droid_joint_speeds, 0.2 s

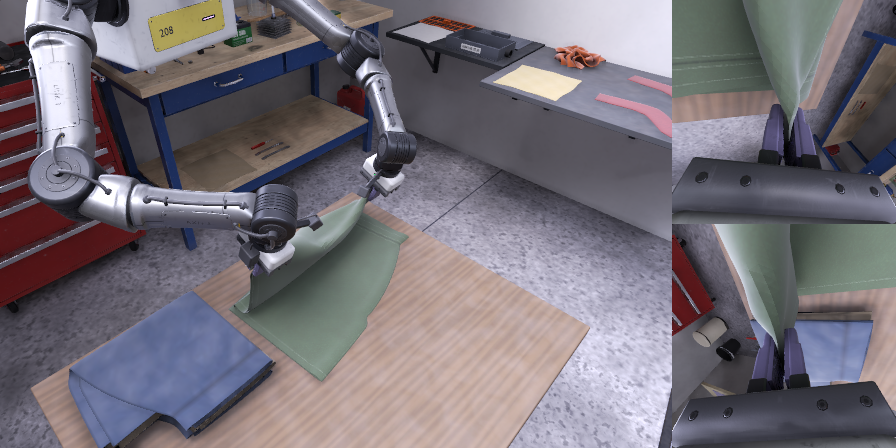R joints 47 38 -59 80 73 -103 135, 498 -270 195, -37 6 -93, 91 -16 -38, 6. L joints 53 23 -80 67 72 -91 -55, 496 161 107, -37 7 -93, -92 15 37, 7. Torso joints 534. Base. Camera 976 -707 822, -43 63 -64, 82 57 0

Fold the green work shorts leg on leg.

[0.06, 0.05, -0.01, 0.10, 0.08, -0.06, 0.07, 0.92, 0.09, 0.07, -0.06, 0.15, 0.10, -0.04, 0.09, 0.95, -0.048, 0.000, 0.000, 0.00]
